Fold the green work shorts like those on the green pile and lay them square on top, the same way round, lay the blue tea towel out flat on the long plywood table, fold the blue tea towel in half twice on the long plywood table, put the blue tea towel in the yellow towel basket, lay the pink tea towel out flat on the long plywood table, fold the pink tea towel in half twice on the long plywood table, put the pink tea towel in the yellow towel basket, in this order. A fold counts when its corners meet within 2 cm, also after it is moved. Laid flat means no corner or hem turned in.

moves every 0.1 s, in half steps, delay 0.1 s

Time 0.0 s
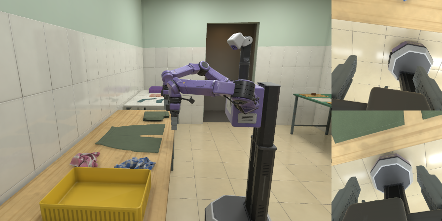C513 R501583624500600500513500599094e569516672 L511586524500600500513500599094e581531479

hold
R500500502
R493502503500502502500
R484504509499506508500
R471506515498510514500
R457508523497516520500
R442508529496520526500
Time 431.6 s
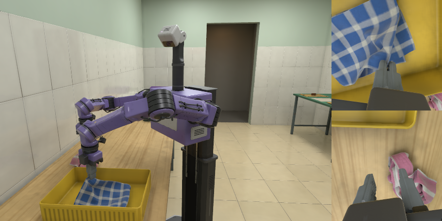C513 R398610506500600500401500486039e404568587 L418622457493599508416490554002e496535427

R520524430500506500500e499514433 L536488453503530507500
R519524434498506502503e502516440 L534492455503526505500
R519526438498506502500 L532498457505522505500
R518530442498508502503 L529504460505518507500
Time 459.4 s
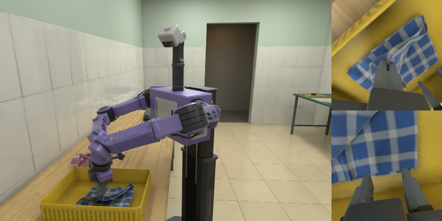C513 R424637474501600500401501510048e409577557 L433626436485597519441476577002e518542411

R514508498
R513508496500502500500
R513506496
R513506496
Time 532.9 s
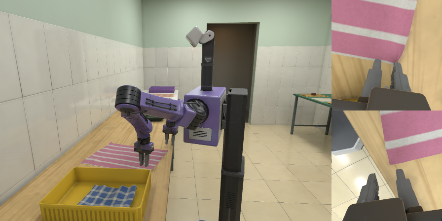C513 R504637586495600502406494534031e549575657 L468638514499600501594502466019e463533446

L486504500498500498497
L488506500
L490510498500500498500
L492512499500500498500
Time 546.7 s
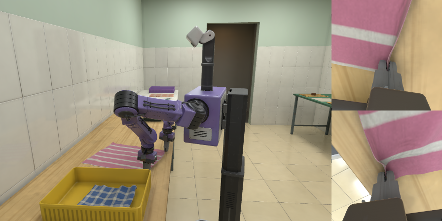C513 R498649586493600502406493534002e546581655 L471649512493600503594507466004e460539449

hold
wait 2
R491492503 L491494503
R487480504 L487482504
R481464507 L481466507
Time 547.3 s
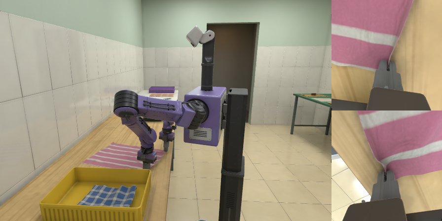C513 R497649586493600502406493535002e546581655 L471649512493600503594507466002e460538449

R478454508 L479454506
R478452508 L479452506
R481458507 L483458507
R487472504 L487472504
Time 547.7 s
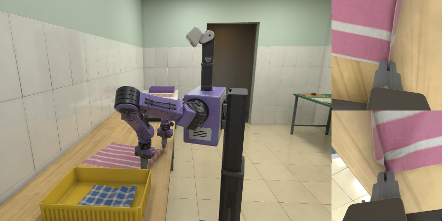C513 R494642587493600502406493534002e544577655 L468642513493600503594507466002e462534448

L493484503
R498494502
hold
hold
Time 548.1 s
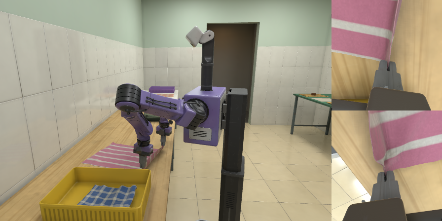C513 R493640587493600502406493535002e543575655 L466640514493600503594507466002e463532447

hold
R496496501 L496496501
R491490503e498500500 L491490503
R481478507e494496499 L481478505
R472468509e490490498 L472468509
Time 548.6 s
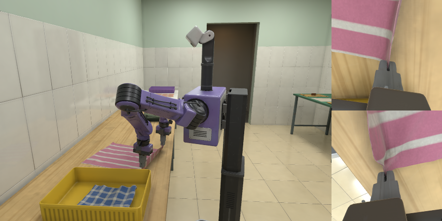C513 R492639588493600502406493534002e543575655 L466639514493600503594507466002e464532447

R459456513500498500500e482482497 L457454515e510488490
R448444518e478476496 L446442517
R437434522500498498500e472472495 L437434522
R429426524 L429426524498500498500
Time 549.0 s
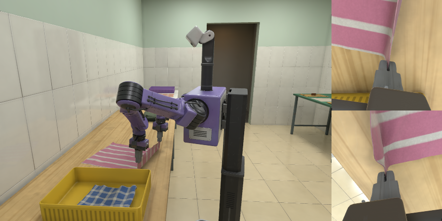C513 R486632590493600502406493534002e541573655 L459632516493600503594507466002e465530446

R420420527499500496500 L422418527
R414414530 L414414530499500496500
R411418532499500496500e456464482 L411416532499500496500
R412424530499500496500 L414424530499500494500
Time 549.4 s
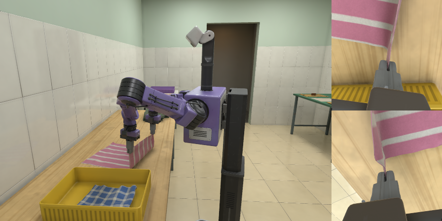C513 R474620594495600502406495534002e535567654 L447619520495600502594505466002e467526446

R418436527499500494500 L418436529499500494500
R423444525499500494500 L423446525497500493500e486500536
R427454524497500493500 L427454524497500493500
R431460523497500493500 L433462523497500493500
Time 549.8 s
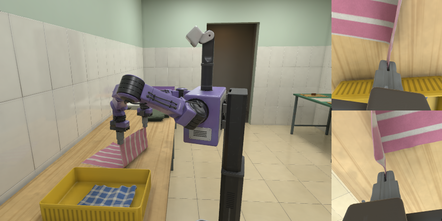C513 R459609599499600501406499534002e526561649 L433608525499600500594501466002e465524453

R438470520497500493500e462488471 L440470520497500493500
R446478517 L448478520
R461486512499500496500 L461486514499500496500
R474492508 L472492507
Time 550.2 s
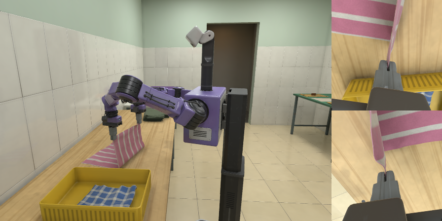C513 R451605602503600499406503534002e521559645 L424605528502600499594498466002e463525459

L485496504
R493498503
R498500502
hold
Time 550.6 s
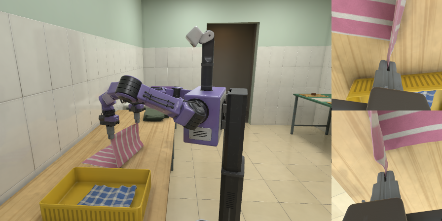C513 R449604602503600499406503534002e520559644 L422604529503600499594497466002e462525460

hold
hold
R502500498 L502500500
R506500499 L504500499 B502500500
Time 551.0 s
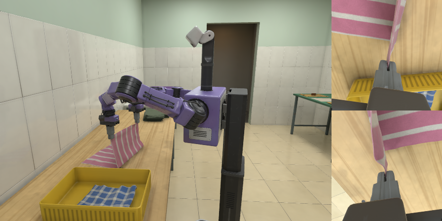C513 R449604602503600499406503534002e520559644 L422604529503600499594497466002e462525460

R509500497 L509500497 B504500500
R511500496 L511500496 B506500500
R513500494 L513500494 B507500500
R519500493 L517500493 B508500500
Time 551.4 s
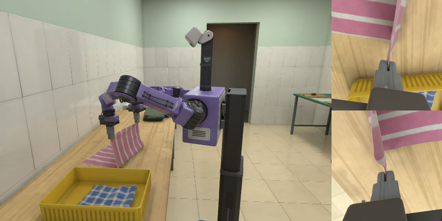C513 R448604603503600499406503534002e518559645 L422604529503600499594497466002e461525460

R524498492 L524500492 B509500500
R528500491 L528500491 B511500500
R528500491e512504510 L530500489 B512500500
R530500489 L530500489 B513500500
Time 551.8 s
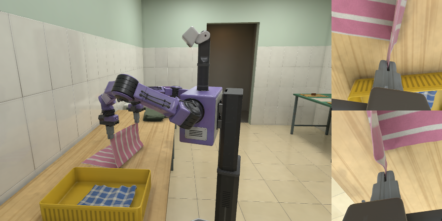C513 R448604603503600499406503534002e517558648 L422604529502600499594497466002e459524459

R535500488 L533500487 B514500500
R537498486 L537498486 B515500500
R539500486 L539500484 B515500500
R541500487 L541500485 B516500500
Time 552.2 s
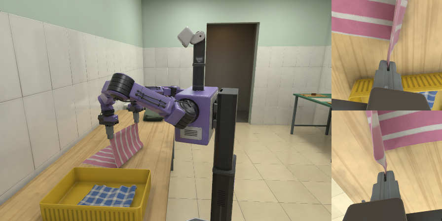C513 R448604603503600499406503534002e514558652 L421604529503600499594497466002e455523458

R543500485 L543500485e511498473 B517500500
R543500485 L543500485 B517500500
R543502485e518500511 L543500485 B517500500
R543500483e516502511 L543500483 B517500500
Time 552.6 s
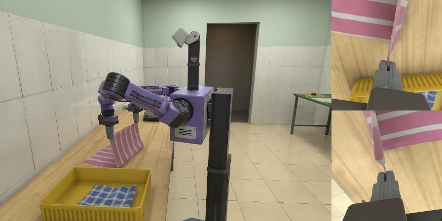C513 R447604603503600499406503534002e511558656 L421604529503600499594497466002e450522456

R545500483e518504511 L545500483 B517500500
R545500483 L543500485 B517500500
R543500485 L543500485 B517500500
R541500485 L541500485 B516500500
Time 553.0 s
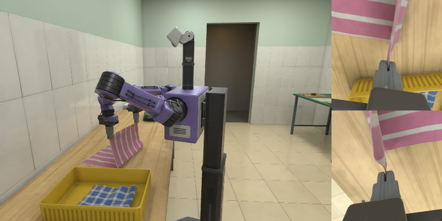C513 R447604603503600499406503534002e507558660 L421604529503600499594497466002e446521455

R539500486 L541500485 B515500500
R539498486 L539500484e514502478 B514500500
R539498486 L537498486e512504480 B514500500
R535500488 L535500488 B513500500
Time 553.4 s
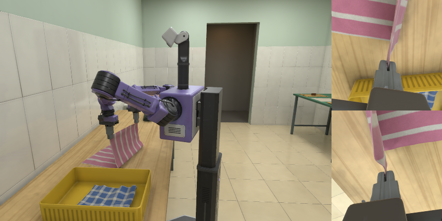C513 R447604603503600499406503534002e503557664 L421604529503600499594497466002e442520454

R532500489 L530500489 B512500500
R528500491 L528500491 B510500500
R526500490 L526498490 B509500500
R522500492 L524498492 B508500500
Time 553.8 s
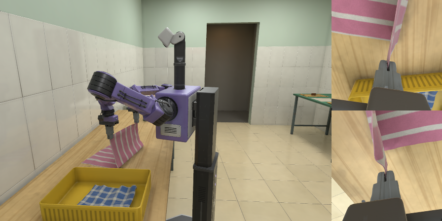C513 R448604603503600499406503534002e500556667 L421604529503600499594497466002e438520453

R517500493 L517500493 B506500500
R513500494 L513500494 B504500500
R511500496 L511500496 B503500500
R509498497
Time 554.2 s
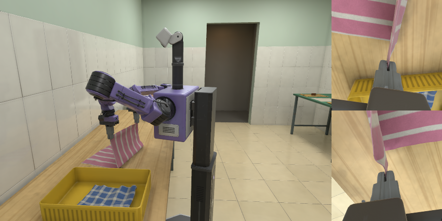C513 R448604602503600499406503534002e499556668 L422604529503600499594497466002e437520452

hold
hold
R502500500
hold
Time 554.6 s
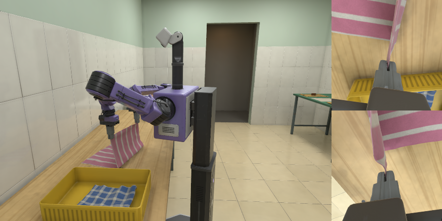C513 R449604602503600499406503534002e498556669 L422604529503600499594497466002e437520452

hold
R500500500
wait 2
R496500501 L496502501
R489504502500500498500 L489504504500500498500
R479510506499502496500 L474510508499502496500
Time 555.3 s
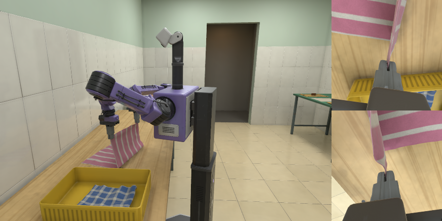C513 R448604602503600499406503534002e498556669 L422604529503600499594497466002e437520452

R468516509 L461516512497502495500
R455526515497502493500 L447526515497502493500
R444534519497504493500 L434534519497502491500
R435542521495504491500e469530480 L427542522497502491500
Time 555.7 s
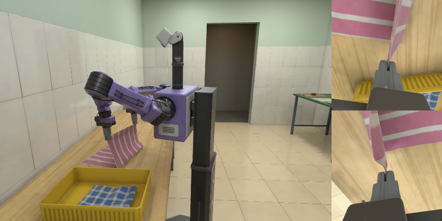C513 R442608604507600498406507535002e495557667 L415608531507600498593493465002e433521457

R431548523495504491500 L423550525495502491500
R427556524495502491500 L420556527495502491500
R422564527495502491500 L418564529496502489500e452550567
R418572529496502489500 L416572530496502489500
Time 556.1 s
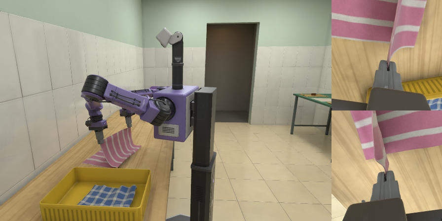C513 R433614607511599496407512536002e491561664 L404614534511599495593488464002e428525465

R416580530496502489500e451546455 L414580530496502489500
R420580529496500489500e454550451 L418580529496500489500
R426578528495500491500 L427578526497500491500
R435568525497500491500 L435570523497500491500
